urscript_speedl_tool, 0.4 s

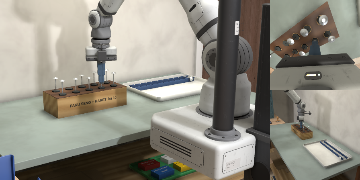R -125 397 1636, 0 100 1, 99 0 17, 0. Base. Camera 506, 0 26 97, 100 0 0

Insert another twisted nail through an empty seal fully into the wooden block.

speedl(in_tool([0.000, 0.000, 0.012, 0.00, 0.00, 0.00]), a=5)
rq_move(254)
set_base([0.000, 0.000, 0.000])
